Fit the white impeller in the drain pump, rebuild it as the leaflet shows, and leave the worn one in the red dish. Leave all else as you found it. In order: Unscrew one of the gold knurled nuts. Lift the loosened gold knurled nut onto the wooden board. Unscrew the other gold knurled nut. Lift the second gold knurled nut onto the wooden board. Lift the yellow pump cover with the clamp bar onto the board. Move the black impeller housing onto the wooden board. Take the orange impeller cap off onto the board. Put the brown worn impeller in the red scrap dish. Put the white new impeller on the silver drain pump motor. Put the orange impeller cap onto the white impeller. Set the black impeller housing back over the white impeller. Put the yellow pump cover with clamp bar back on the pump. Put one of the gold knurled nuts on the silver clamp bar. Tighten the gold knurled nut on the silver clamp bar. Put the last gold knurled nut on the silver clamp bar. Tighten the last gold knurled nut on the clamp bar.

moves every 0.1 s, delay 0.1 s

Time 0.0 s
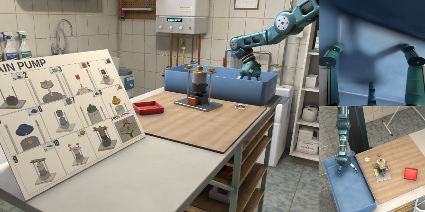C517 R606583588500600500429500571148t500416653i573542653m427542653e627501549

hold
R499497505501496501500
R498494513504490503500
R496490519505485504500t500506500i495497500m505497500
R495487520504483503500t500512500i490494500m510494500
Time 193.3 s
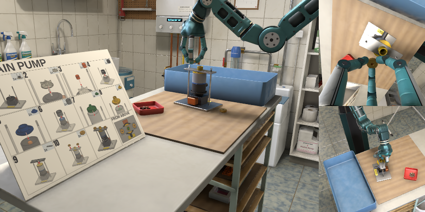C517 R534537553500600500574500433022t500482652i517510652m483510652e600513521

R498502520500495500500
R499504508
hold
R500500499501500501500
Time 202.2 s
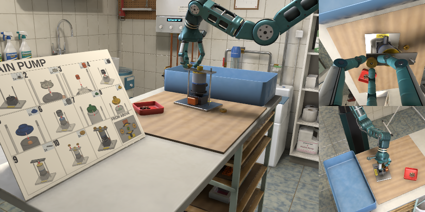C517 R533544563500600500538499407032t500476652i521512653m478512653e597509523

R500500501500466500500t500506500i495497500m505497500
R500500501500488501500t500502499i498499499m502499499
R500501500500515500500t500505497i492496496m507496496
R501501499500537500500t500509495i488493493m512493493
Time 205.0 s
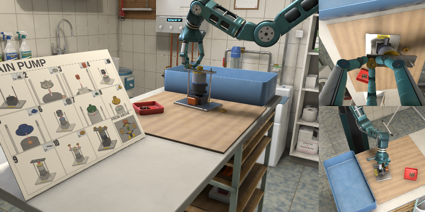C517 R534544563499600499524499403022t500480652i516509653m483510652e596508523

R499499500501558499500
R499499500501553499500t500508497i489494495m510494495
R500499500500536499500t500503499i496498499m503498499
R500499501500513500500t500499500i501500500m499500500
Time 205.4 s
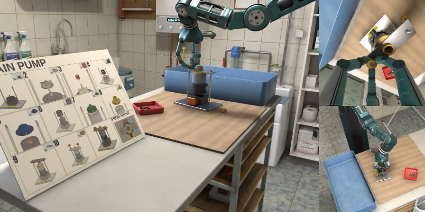C517 R534544563500600500447500415022t500481652i516509652m483510652e586494525

R500499501500485500500m499501500
R500500500500463500500t500498499i501501499m498501499
R500500499500449500500t500498500i501501499m498501500
R500500500500443500500t500497500i502501499m497501500
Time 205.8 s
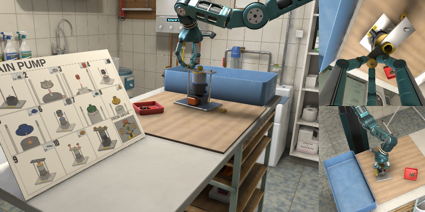C517 R533544563500600500458500409027t500479652i519511653m481511652e587497525

R501501501500441500500i502501500m499501500
R501501501500441500500t500503500i498499500m501499500
R501500500500443500500t500505500i496498500m503498500
R501500500501448501500m503498501
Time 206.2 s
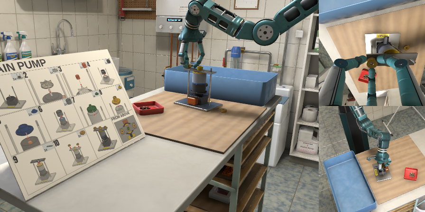C517 R533544563500600499539499408030t500477652i520512652m480512652e597509524

R501500501500466501500t500499500i500500499m503498501
R500500500500488500500t500499500i501500500m504498500
R500500500500515500500t500504499i496498499m503498498
R500501500500538500500t500508498i491495497m508496496
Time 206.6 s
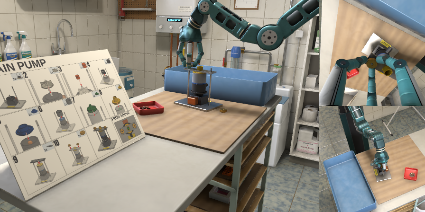C517 R534544563500600500578500438026t500478653i519511652m482511653e602513526

R500500500500552500500t500508497i491495496m508495496
R500500500500557500500t500508496i490494495m509495495
R500500500500559500500t500509496i489494495m510494495
R500500500500558499500t500510496i488493494m512493494
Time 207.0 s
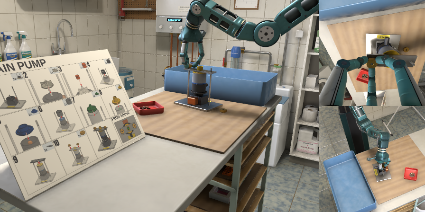C517 R534544563500600499524499403022t500480652i517510652m483510652e596508523

R500499500500557499500t500511495i487493493m513493493
R500499500501552499500t500508496i490494495m510494495
R500499500501534500500t500503499i497498499m503498499
R500499500500516500500t500499500i501500500m499500500
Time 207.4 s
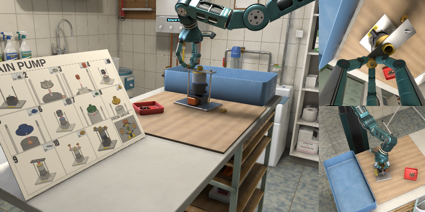C517 R534544563500600500446500416022t500481652i517510652m483510652e586494525

Rt500499500i501501500m499501500
Rt500498500i501501500m498501500
R500500500500500500500t500498500i502501500m498501500
Rt500497500i502501500m497501500
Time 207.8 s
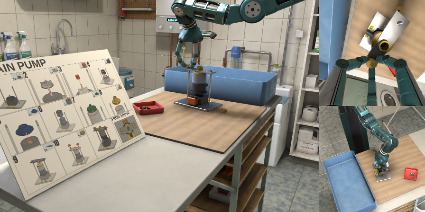C517 R534544563500600500435500424027t500478652i519511652m481511652e584490527

Ri502501500
R500500500500496500500t500498500i502501500
R500500500500480500500
R500500500500461500500
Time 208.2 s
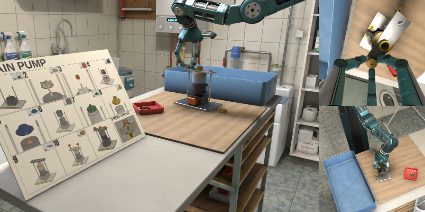C517 R533544563500600500438500421032t500475652i521512652m479512652e584490526

R501500500500449500500
R501500500500444500500
R501500500500442500500
R501500500500441500500t500503500i498499500m502499500
